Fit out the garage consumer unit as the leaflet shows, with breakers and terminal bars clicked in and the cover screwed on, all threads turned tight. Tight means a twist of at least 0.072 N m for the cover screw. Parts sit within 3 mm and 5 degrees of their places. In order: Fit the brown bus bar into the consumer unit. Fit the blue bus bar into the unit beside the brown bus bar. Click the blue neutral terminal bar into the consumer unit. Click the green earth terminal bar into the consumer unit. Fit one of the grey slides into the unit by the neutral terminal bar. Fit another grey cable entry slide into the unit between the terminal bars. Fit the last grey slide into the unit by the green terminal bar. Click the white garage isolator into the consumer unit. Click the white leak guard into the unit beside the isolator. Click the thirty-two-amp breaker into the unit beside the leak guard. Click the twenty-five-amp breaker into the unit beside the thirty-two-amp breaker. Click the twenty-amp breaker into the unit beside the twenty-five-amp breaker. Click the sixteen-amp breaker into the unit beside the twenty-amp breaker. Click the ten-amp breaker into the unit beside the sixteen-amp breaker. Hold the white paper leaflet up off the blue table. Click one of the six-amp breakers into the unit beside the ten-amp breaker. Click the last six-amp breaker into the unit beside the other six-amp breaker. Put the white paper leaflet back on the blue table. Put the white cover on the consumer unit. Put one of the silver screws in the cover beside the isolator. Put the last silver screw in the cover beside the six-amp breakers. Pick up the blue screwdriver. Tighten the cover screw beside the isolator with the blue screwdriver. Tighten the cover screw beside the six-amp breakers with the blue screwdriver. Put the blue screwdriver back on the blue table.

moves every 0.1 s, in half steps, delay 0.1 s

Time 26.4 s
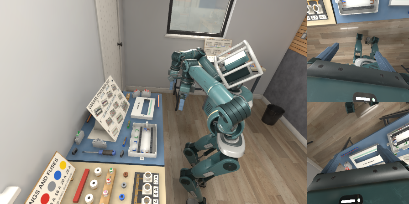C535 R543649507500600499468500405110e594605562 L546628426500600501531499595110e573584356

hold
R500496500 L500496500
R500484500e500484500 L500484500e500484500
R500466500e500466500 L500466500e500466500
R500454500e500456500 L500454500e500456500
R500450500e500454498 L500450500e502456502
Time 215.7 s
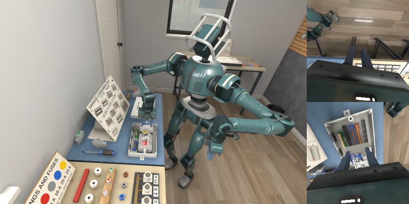C535 R499690436500600501600500498044e478628508 L577666367500600500482500402022e650620380

R500520500
hold
hold
hold
R499508494
R498518488498502500500
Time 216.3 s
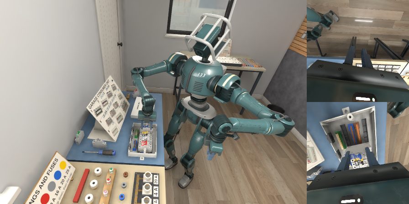C535 R499692436500600500600500498044e478630508 L577666367500600500482500402022e650620380

R500518490
R501512496
R500514500
R500516500
R500510500
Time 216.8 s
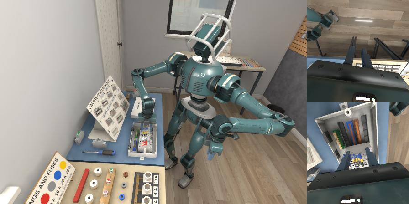C535 R499697435500600500600500497044e479632507 L577666367500600500482500402022e650620380

hold
R500500500
hold
R500502500
R500510500
R500520500
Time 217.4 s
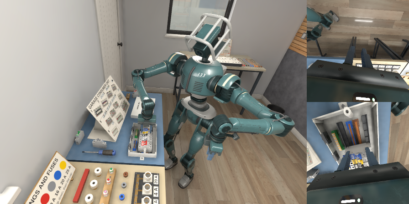C535 R499698435500600499600500497044e479633507 L577666367500600500482500402022e650620380

R500526500
R500530500
hold
hold
R500516500
R500504500
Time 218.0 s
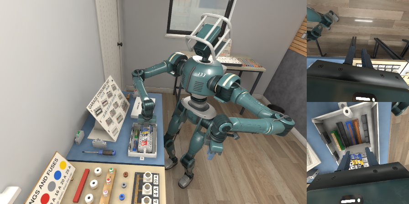C535 R499698435500600500600500497044e480633507 L577666368500600500482500402022e650620380

R500498500
R500494500
hold
hold
R500498500
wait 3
R500500500
hold
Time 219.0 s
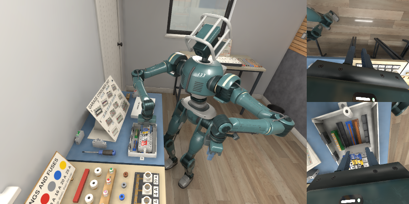C535 R499698435500600500600500497044e479633507 L577666367500600500482500402022e650620380

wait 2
R500500500500500500510 L492500501500486500500
R500496500 L484500500500470498540
R500482500 L478500501499456496540
R500464500 L472500502499444496536
R499440504 L466500503501434496500
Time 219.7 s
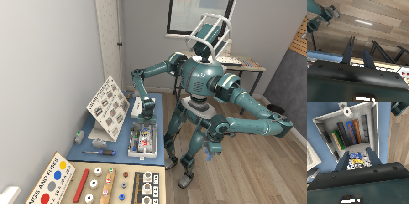C535 R499694435499600499600501497054e479631507 L572666368502600500513500401045e644621378

R495422509500502500500 L464500503501428496500
R488410524500512500500 L464500503501428496500
R479404546502522500500 L462500504503428495500
R468418568502530498500 L462500506503428495500
R460440583500540498500 L462500506503428495500e463496494
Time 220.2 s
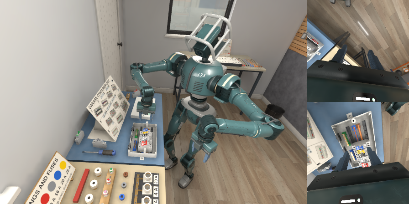C535 R496672442499600500599500485054e474620517 L563666369505600506569501427063e632622375

R454460594500546500500 L462500506504428497500
R451476601502548500500 L460498504504428499500
R449490603502550500500 L460500504504428499500
R449498601500550500500 L460500504504428499500
R449500603500550500500 L460500504506426499500
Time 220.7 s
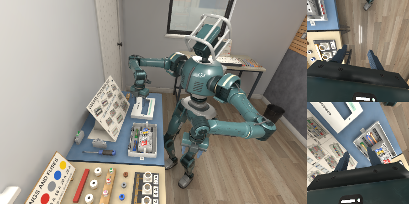C535 R481664471500600499580500440054e470618545 L551666370500599513600501494063e624622374

R449500605502550500500 L460500504506428501500
R451502603502550498500 L464500503504436501500
R451502601500550498500e531498596 L470498503502446502500
R449504601500550500500e536498592 L478498501502462502500
R451504601502550500500e541498585 L486500500502474502500
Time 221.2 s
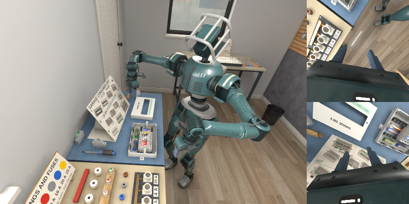C535 R466665500500600499542499409054e478618574 L542666371492599515588500547063e620623374

R457508590502544500500
R465508572500534500500 L498500500
R475512550500524500500 L500500500500500500500
R483512531500516500500
R490508516502508500500
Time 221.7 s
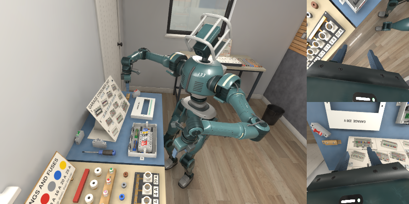C535 R458667517501600499515499401054e486619587 L541666371490598515585500552063e620623374

hold
hold
hold
B502502494
B505507483
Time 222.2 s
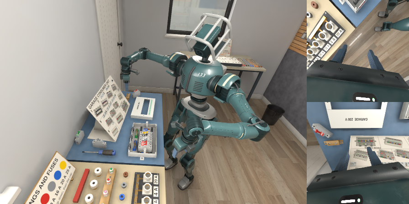C535 R457668518501600500512500401054e486619587 L540666371490598515586500552063e619623374

B509512470
B513516458
B516519448
B519522440
B521525434
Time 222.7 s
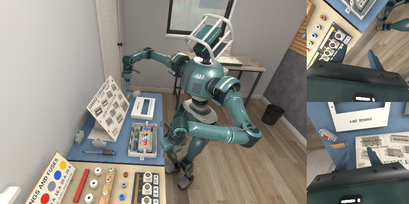C535 R461668528501600500498500400054e501619593 L521666370493598516592500539063e596623360

B523527429
B524528426
B524528424
B523526426
B522525429
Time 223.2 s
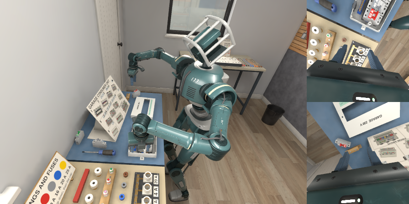C535 R470668544501600500470500405054e528619595 L485666375498598518599500512063e553623345

B521524434
B518522443
B515519451
B511514462
B508510473
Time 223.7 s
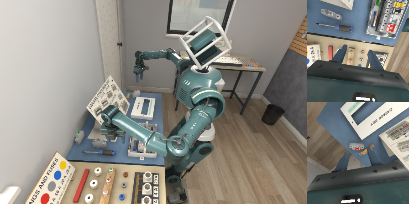C535 R481667555501600500450500414054e547619592 L457666387502598518599500489063e520623342

B505505486
hold
hold
hold
hold
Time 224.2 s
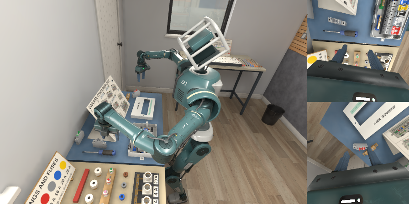C535 R483668557501600500446500416054e549619592 L453666390502598518599500485063e516623343

hold
L484500515
L466500529
L448500544
L436500554
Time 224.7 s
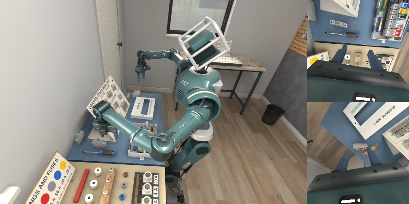C535 R483668557501600500446500416054e549619592 L448666394503598518599500485063e509623349

L429510564
L427524564
L437552554498498502500
L453576540
L471582525
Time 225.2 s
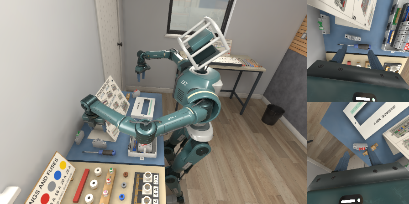C535 R483668557501600500446500416054e549619592 L430674410503598517599500486063e495626369

L486574512
L494558503
L498538500
L500520500
L500506500
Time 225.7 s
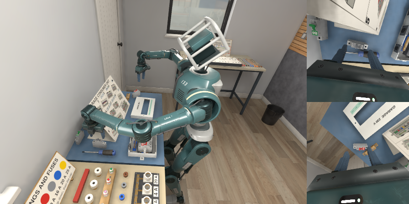C535 R483668557501600500446500416054e549619592 L427690412502599517599500486063e494632373

hold
hold
L500518500502500498500
L500536500
L500544500
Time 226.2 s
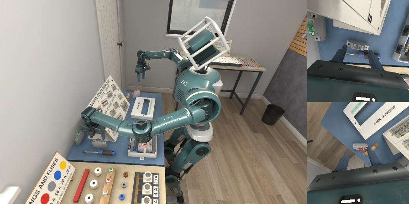C535 R483668557501600500446500416054e549619592 L427694412503598518599499486063e494634374

L500540500
L500528502
L500516502
L500506498
L500502498
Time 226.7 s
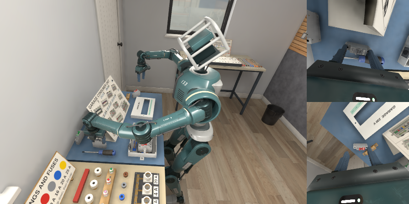C535 R483668557501600500446500416054e549619592 L427701412503598518599500486063e495637376

hold
L500500500500500500460
L500500500500500500460
L500500500500500500460
L500500500500500500460
L500500500500500500460
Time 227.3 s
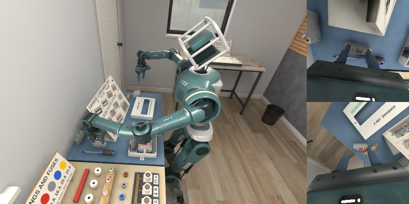C535 R483668557501600500446500416054e549619592 L427701412503598518599500486045e495637376

L500500500500500500490
L500500500500500500490
L500500500500500500490
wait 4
L500484500
L500466500500502500500
L502440498
L506420497500504500500
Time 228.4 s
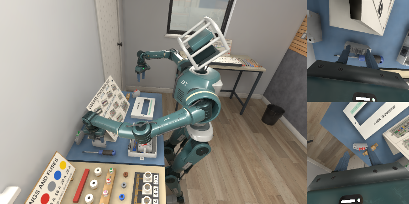C535 R483668557501600500446500416054e549619592 L427694412503598518599500486044e495634374

L512398498500512500500
L520388497500518500500
L530384495500528500500
L542390494500540498500
L554404494500552498500
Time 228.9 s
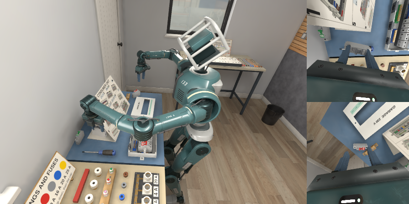C535 R483668557501600500446500416054e549619592 L432667411506598517595500468044e496621368

L564418494502562498500
L570436497502570500500e516462471
L575452501500576500500e520454471
L576468505500578498500e520454475
L574482509502578498500e521462477
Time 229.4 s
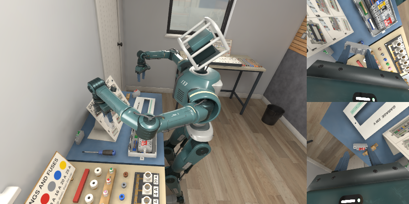C535 R483668557501600500446500416054e549619592 L451648411514598510557500418044e501610360

L573492513502578498500e518466483
L569498516500578498500e513476490
L568498522500580500500e508476497
L567500526502580500500e506478499
L563500529502578498500e499486506
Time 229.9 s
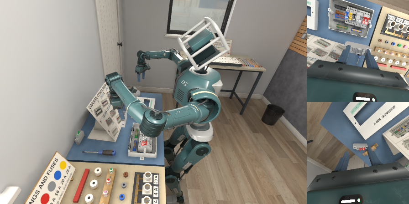C535 R483667557501600500446500416054e549619592 L470646416517599498484501401044e504602357

L560504533500578498500e496476515
L557508540500578500500e493476521
L555516542502576500500e487494522
L552530547502578498500e478508530
L548544549500576500500
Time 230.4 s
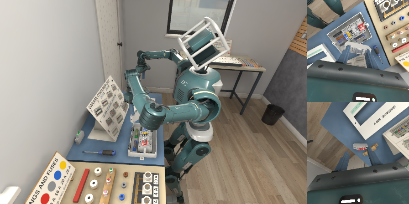C535 R483667557501600500446500416054e549619592 L486649426511599487421501438044e501599363

L544560550500570500500
L540578549502562500500
L532596540502550500500
L523606531502538500500
L513598520500522500500
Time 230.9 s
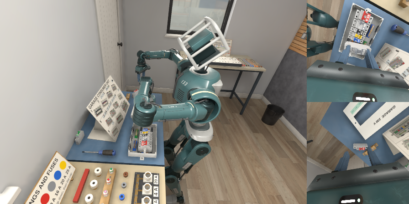C535 R483668557501600500446500416054e549619592 L497670439502599483400500493044e493611374

L508582513500512500500e489540522
L505562505e495530509
Re500502500 L502540502502502500500e499520504
L500518500
hold
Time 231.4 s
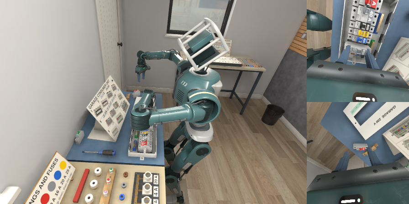C535 R483667557500600500446500416054e549619592 L498688441500599484400501502044e492618377

hold
hold
hold
hold
L499512494498500500500
L500526488498500502500
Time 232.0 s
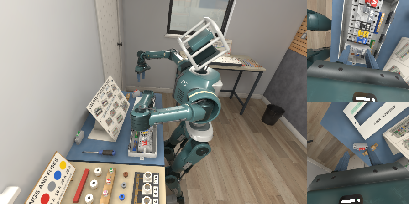C535 R483668557501600500446500416054e549619592 L498690441500599483400500502044e492619377

L500524490
L501518496
L500516500
L500516500
L500510500
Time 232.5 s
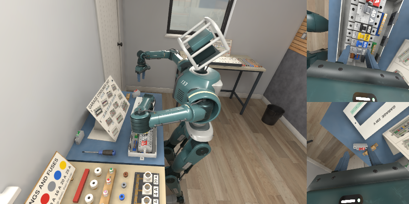C535 R483668557501600500446500416054e549619592 L498695439499599483400500502044e492622377

hold
hold
L500510500
L500520500
L500522500
